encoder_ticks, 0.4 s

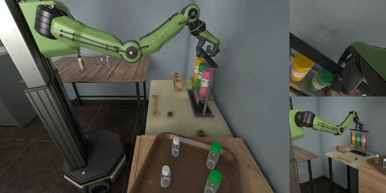R joints 61 15 61 -87 11, 723 -333 1044, -1 -1 -100, 92 -39 0, 11, tips 19 29 107, 19 64 108, 6 45 62, -10 43 56. Torso joints 702. Base. Camera 236 -906 1292, 23 81 -55, 95 -30 -6
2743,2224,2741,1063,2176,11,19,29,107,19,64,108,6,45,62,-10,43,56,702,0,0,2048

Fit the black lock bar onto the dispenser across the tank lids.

2734,2224,2742,1071,2174,0,19,43,101,21,50,101,6,45,62,-10,43,56,702,0,0,2048
